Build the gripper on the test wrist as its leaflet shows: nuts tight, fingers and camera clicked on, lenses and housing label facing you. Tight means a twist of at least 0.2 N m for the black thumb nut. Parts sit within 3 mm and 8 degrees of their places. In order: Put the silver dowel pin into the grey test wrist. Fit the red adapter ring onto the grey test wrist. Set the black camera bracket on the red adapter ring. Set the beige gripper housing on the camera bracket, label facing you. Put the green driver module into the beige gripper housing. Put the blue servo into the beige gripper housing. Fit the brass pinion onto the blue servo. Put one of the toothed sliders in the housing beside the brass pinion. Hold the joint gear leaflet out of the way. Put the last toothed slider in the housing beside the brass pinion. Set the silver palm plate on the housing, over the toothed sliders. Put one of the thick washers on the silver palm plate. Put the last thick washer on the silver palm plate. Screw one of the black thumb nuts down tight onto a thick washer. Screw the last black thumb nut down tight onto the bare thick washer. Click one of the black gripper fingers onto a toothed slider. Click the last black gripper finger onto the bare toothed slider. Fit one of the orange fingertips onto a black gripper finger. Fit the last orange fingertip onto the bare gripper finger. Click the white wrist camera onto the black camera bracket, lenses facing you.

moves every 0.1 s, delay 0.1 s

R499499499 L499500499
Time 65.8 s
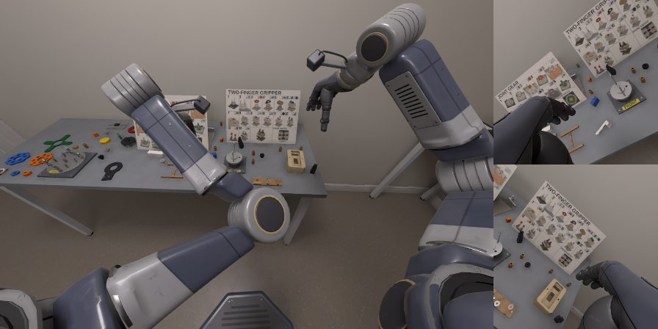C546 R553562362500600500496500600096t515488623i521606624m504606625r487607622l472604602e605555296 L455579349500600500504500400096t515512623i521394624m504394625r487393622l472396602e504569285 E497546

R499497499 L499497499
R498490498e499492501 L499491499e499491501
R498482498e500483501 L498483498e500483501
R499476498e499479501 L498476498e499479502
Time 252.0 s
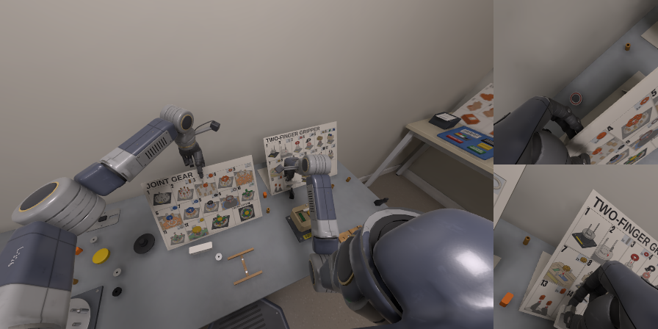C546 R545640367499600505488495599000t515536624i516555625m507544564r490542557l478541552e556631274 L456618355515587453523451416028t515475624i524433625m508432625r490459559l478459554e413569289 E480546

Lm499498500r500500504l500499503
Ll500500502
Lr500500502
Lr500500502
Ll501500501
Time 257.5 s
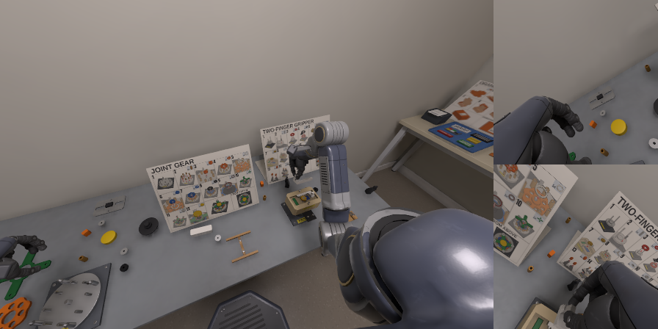C546 R549622356509597476467525591000t516536624i517556625m507544564r490542557l478541552e565622298 L364616281491598516549518415035t515478624i524428625m506428625r490460566l479461560e401606188 E480546

B479503501
hold
hold
hold
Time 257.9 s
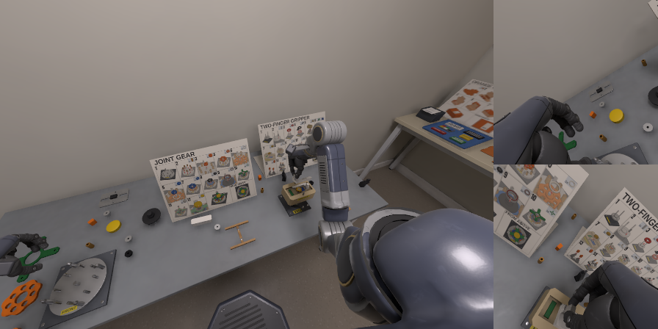C546 R548622357509597476467526591000t516536624i517556625m507544564r490542557l478541552e565621297 L363617282491598515549518415035t515478624i524428625m506428625r490460566l479461560e401606186 E480546

hold
hold
hold
hold
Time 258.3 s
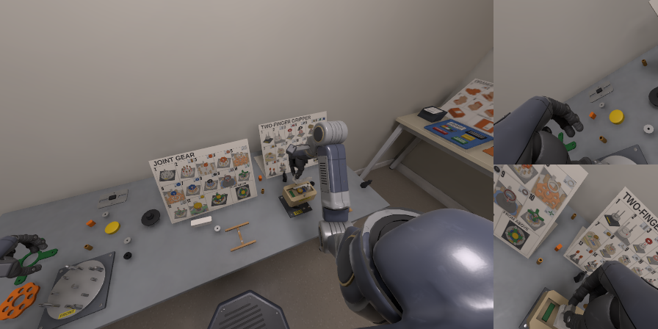C546 R549622356509597476467526591000t516536624i517556625m507544564r490542557l478541552e566621295 L364616281491598515549517415035t515478624i524428625m506428625r490460566l479461560e402606185 E480546

Rt500507498
hold
hold
R501508498
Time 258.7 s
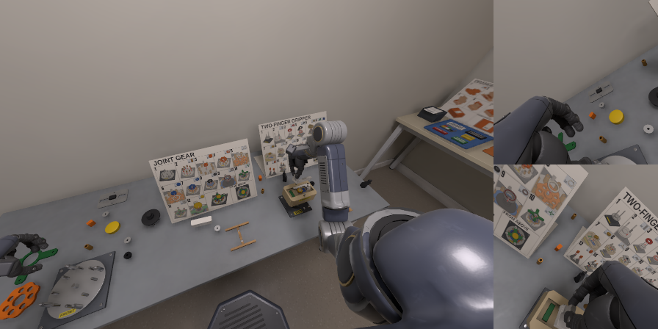C546 R548622356509597476467526591000t515536624i517556625m507544564r490542557l478541552e566621295 L364617282492599515549517414035t515478624i524428625m506428625r490460566l479461560e402606184 E480546

R502518497
R502528498
R501532499
R501529499
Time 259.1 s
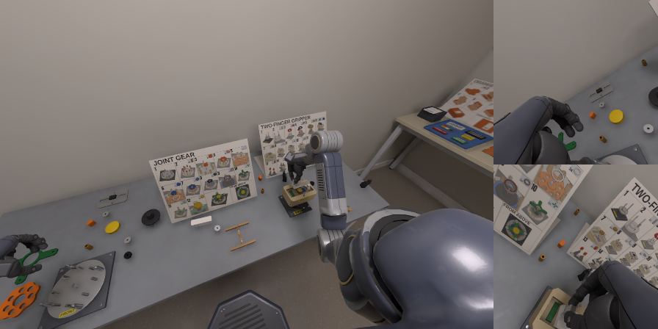C546 R549632356509597475467526591000t515536624i517556625m507544564r490542557l478541552e564625290 L364617282491598515549517414035t515478624i524428625m506428625r490460566l479461560e402606185 E480546

R501522499
R501516499501500500500
R501511499
R501506499
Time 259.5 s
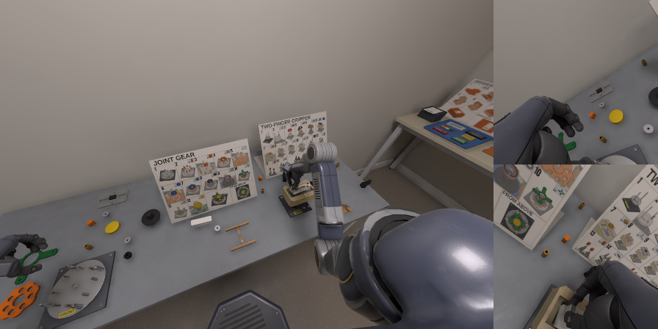C546 R549641356509597476467526591000t515536624i517556625m507544564r490542557l478541552e561628284 L364617282491598515549517414035t515478624i524428625m506428625r490460566l479461560e402606185 E480546

hold
R500500499
hold
hold
R501499499
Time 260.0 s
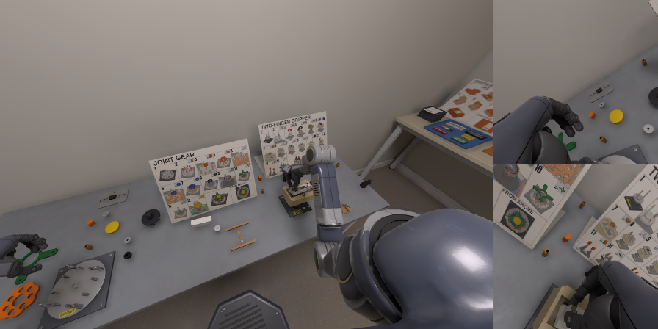C546 R549642356509597476467526591000t515536624i517556625m507544564r490542557l478541552e561629282 L364617282491598515549517414035t515478624i524428625m506428625r490460566l479461560e402606185 E480546

hold
R501498499
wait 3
R501501499501501499500
R501502498502502499500
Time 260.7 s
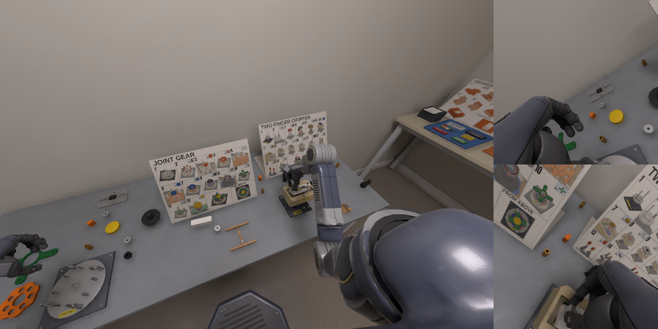C546 R549642356509597476467526591000t515536624i517556625m507544564r490542557l478541552e561628283 L364617282491598515549517414035t515478624i524428625m506428625r490460566l479461560e402606185 E480546

R501503497503503499500
R501503498503503498500
R501502498503502498500
R501503498502501498500
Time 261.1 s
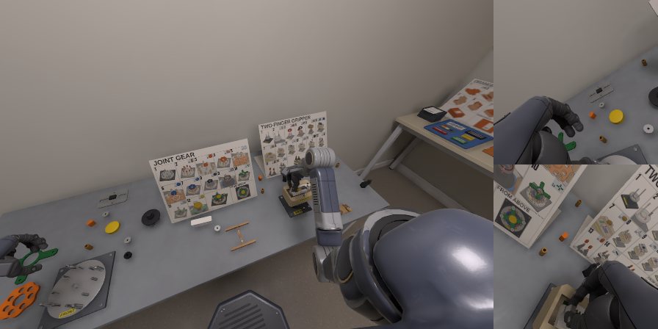C546 R549643356510597479471523593000t515536624i517556625m507544564r490542557l478541552e559630280 L364617282491598515549517414035t515478624i524428625m506428625r490460566l479461560e402606185 E480546

R501503499502501499500
R501503499
hold
R500500500
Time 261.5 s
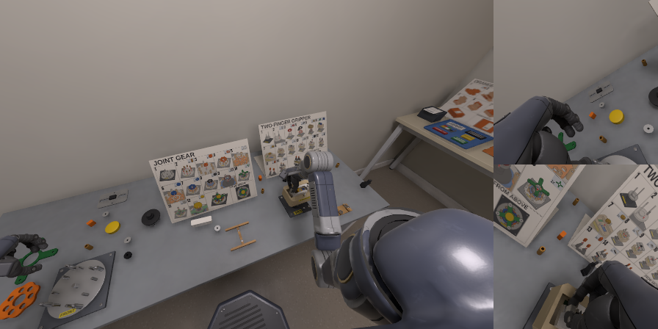C546 R549644355512598482473521594000t515536624i517556625m507544564r490542557l478541552e558631277 L364617282491598515549517414035t515478624i524428625m506428625r490460566l479461560e402606185 E480546

R500500501
hold
R501499498505500502500
R502498496511500504500
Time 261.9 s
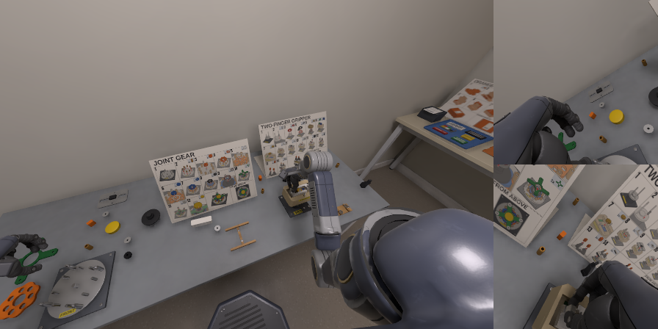C546 R549645356512598482473521594000t515537624i517556625m507544564r490542557l478541552e558631277 L364617282491598515549517414035t515478624i524428625m506428625r490460566l479461560e402606185 E480546

R502498494512500505500
R502498494511500504500
R503500495510500503500
R502501496508500503500
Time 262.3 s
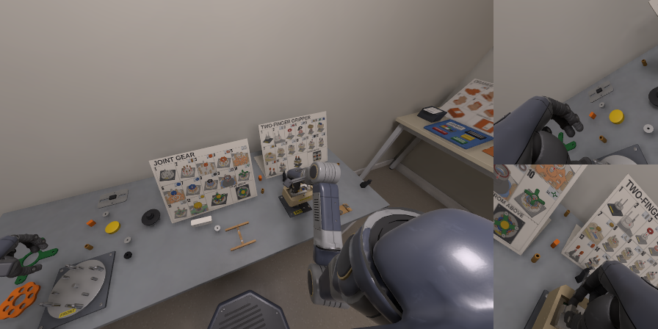C546 R549644355506600498472503596000t515537624i517556625m507544564r490542557l478541552e553633267 L364617282491598515549517414035t515478624i524428625m506428625r490460566l479461560e402606185 E480546

R501501498505500502500
hold
hold
hold
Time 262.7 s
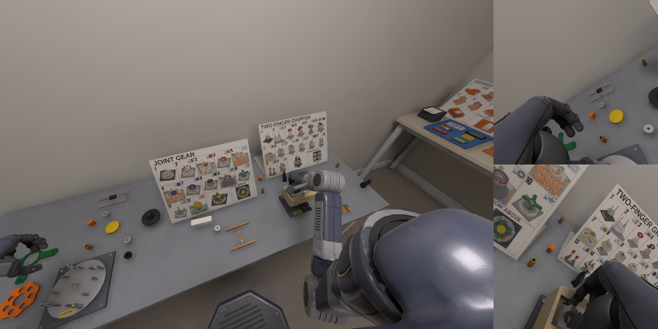C546 R550644354503600506472495596000t515537624i517556625m507544564r490542557l478541552e549634262 L364617282491598515549517414035t515478624i524428625m506428625r490460566l479461560e402606185 E480546

hold
R501500498t502507498i500494498
R501501498
R501501498
R501502499
hold
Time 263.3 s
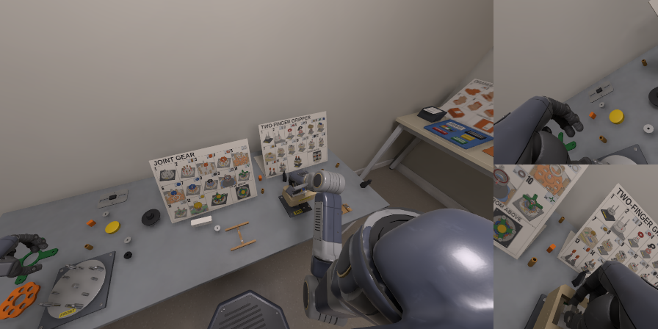C546 R550645354503600506472495596000t515537624i516556625m507544564r490542557l478541552e549634261 L364617282491598515549517414035t515478624i524428625m506428625r490460566l479461560e402606185 E480546

R501501499
hold
R501500500
hold
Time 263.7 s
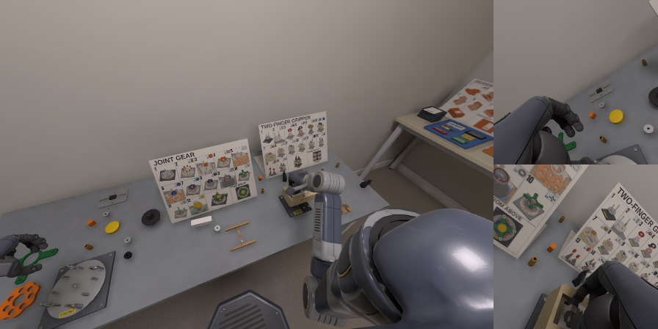C546 R550645354503600506472495596000t515537624i516556625m507544564r490542557l478541552e549634261 L364617282491598515549517414035t515478624i524428625m506428625r490460566l479461560e402606185 E480546

hold
hold
Rt501503499i501497499
Rt499500500i500499500
Rt500498500i500502500
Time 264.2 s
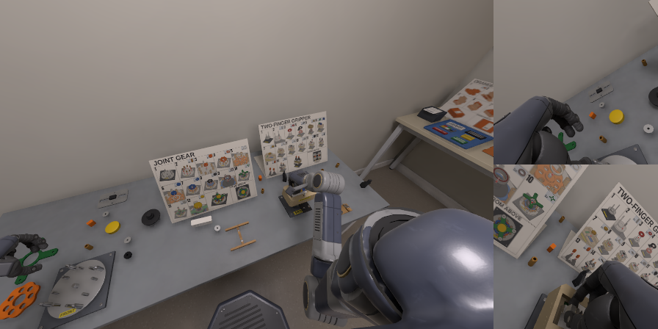C546 R550645354503600506472495596000t515536624i516557625m507544564r490542557l478541552e549634261 L364617282491598515549517414035t515478624i524428625m506428625r490460566l479461560e402606185 E480546

Rt500497500i499503500
hold
hold
Rt500499500i500502500m500499504r500499504l500499503
Rt500499500i500502500m500500504l500499504
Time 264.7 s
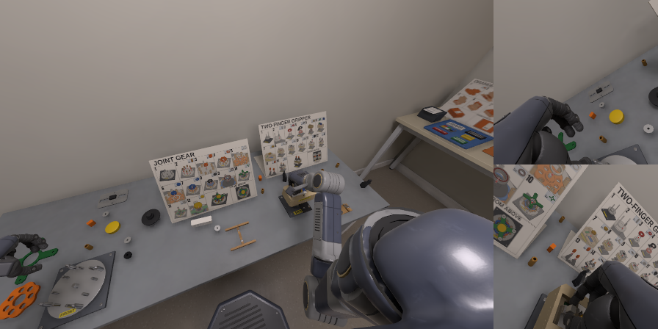C546 R550645354503600506472495596004t515533624i516560625m507544564r490542557l478541552e549634261 L364617282491598515549517414035t515478624i524428625m506428625r490460566l479461560e402606185 E480546

Rm500500504l500499503
Rr500500502l500500502
Rm499500502r500500502l500500502
Rm499500502
Rr500500502
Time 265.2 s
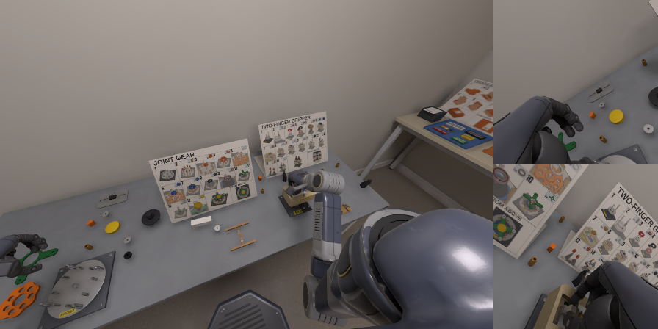C546 R550645354503600506472495596005t515533624i516562625m506544570r490541563l478540557e549634261 L364617282491598515549517414035t515478624i524428625m506428625r490460566l479461560e402606185 E480546

Rm500500502r500500502l501500502 Lt500501500i500498500m500501500
Rm500500502 Lt500508501i498490502m499509496
Rm500500502r500500502 Lt500520502i496478502m499521480
Rm500500502r500499501l500499501 Lt500529499i494473499m500527461
Rm500500502 Lt500526497i494477496m501518456
